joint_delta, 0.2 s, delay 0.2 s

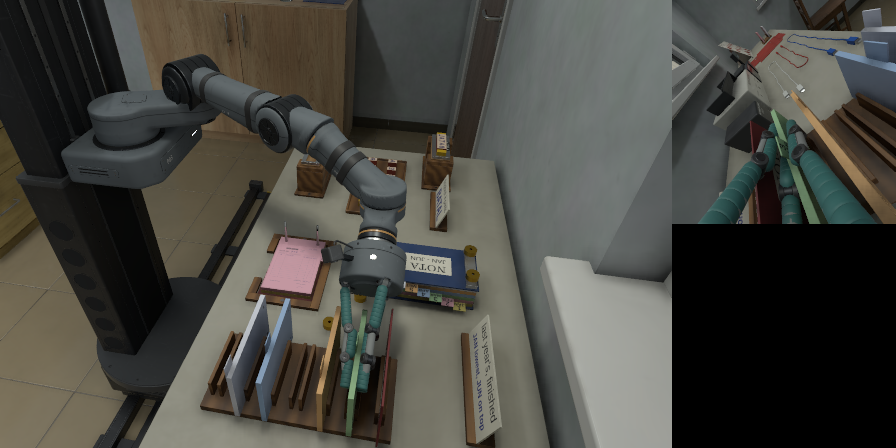R joints -23 54 83 31 -93 63 -94, 644 -471 95, -1 -91 -42, -100 1 0, 14. Torso joints 658. Base. Camera 664 -827 655, -12 77 -62, 99 17 2

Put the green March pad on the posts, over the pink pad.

R410566419545517537453486 B500500500
